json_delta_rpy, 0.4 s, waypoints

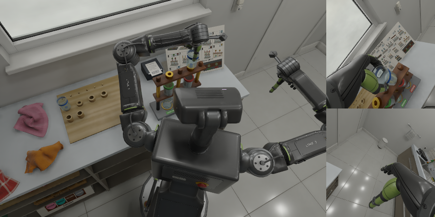R 489 -373 1134, -1 1 -100, 58 -82 -1, 96, tips 15 -12 123, 21 106 124, 4 106 125, -13 107 122, -28 104 102. L 518 82 1215, -1 -1 -100, -97 -25 1, 51, tips 15 -12 124, 24 -78 125, 6 -78 125, -10 -43 56, -22 -42 51. Base. Camera -262 68 1941, 51 10 -85, 23 -97 3

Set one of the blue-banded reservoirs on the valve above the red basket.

{"right": {"position": {"x": 0.1, "y": 0.2, "z": 0.0}, "rotation": {"roll": -0.1, "pitch": 0.0, "yaw": 0.0}}, "left": {"position": {"x": 0.4, "y": 0.1, "z": -7.9}, "grip": 0.38, "thumb": {"thumb_x": 1.8, "thumb_y": -22.9, "thumb_z": -4.0}, "index": {"index_x": -1.1, "index_y": 11.2, "index_z": -1.8}, "middle": {"middle_x": -0.2, "middle_y": 11.4, "middle_z": -2.9}, "ring": {"ring_x": -0.1, "ring_y": -0.3, "ring_z": -0.3}, "little": {"little_x": 0.4, "little_y": 0.0, "little_z": 0.0}}, "base": {"forward": 0.0, "left": -0.2, "turn_left": 0.0}}
